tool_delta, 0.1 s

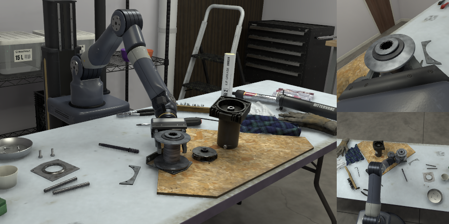R 30 466 1056, 13 35 -93, -99 0 -14, 66. Camera 1266, 1 31 95, 100 -4 0

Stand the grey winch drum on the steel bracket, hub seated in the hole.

R500500492500500500515
